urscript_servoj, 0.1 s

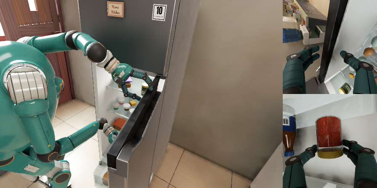R joints 18 3 -13 97 -67 -87 -2, 418 -355 666, 34 -86 -38, 93 36 1, 58, tips 0 -38 145, 12 38 146, -12 36 146. L joints 142 -11 -74 53 63 -65 68, 433 -415 1077, 63 -48 -62, -49 37 -79, 54, tips 0 36 145, 12 -35 147, -12 -35 147. Torso joints 413. Camera 104 -850 1367, 52 71 -48, 83 -56 8
servoj([0.3179, 0.0545, -0.2228, 1.6952, -1.1678, -1.5258, -0.0333]) # right
rq_move(138) # right
set_thumb([0.000, -0.038, 0.145]) # right
set_index([0.012, 0.038, 0.146]) # right
set_middle([-0.012, 0.036, 0.146]) # right
servoj([2.4754, -0.2005, -1.2834, 0.9163, 1.0911, -1.1283, 1.1855]) # left
rq_move(146) # left
set_thumb([0.000, 0.036, 0.145]) # left
set_index([0.012, -0.035, 0.147]) # left
set_middle([-0.012, -0.035, 0.147]) # left
set_torso([0.413])

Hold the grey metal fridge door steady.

servoj([0.3225, 0.0718, -0.2017, 1.6950, -1.1481, -1.5095, -0.0412]) # right
rq_move(168) # right
set_thumb([0.000, -0.009, 0.137]) # right
set_index([0.012, 0.015, 0.141]) # right
set_middle([-0.012, 0.013, 0.141]) # right
servoj([2.4722, -0.2015, -1.2854, 0.9142, 1.0872, -1.1240, 1.1859]) # left
rq_move(145) # left
set_index([0.012, -0.036, 0.146]) # left
set_middle([-0.012, -0.036, 0.146]) # left
